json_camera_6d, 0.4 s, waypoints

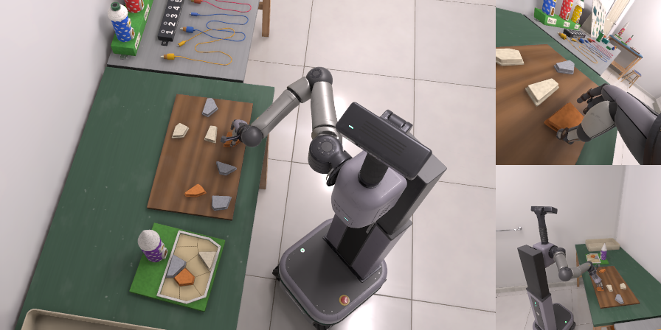R -58 -108 1910, -34 43 84, 0 -89 45, 40, tips 13 4 105, 12 75 105, 5 37 62, -8 34 55. Base. Camera 2614, -1 -45 -89
{"arm": {"position": [-0.058, -0.108, 1.910], "rotation": [-0.942, -0.149, -0.301, -0.003, -0.893, 0.451], "gripper": 0.040, "thumb": [0.013, 0.004, 0.105], "index": [0.012, 0.075, 0.105], "middle": [0.005, 0.037, 0.062], "ring": [-0.008, 0.034, 0.055]}, "base": [0.000, 0.000, 0.000]}

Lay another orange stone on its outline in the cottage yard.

{"arm": {"position": [-0.057, -0.102, 1.925], "rotation": [-0.942, -0.148, -0.300, -0.003, -0.893, 0.450], "gripper": 0.032, "thumb": [0.013, 0.009, 0.105], "index": [0.012, 0.068, 0.105], "middle": [0.005, 0.037, 0.062], "ring": [-0.009, 0.034, 0.055]}, "base": [0.000, 0.000, 0.001]}
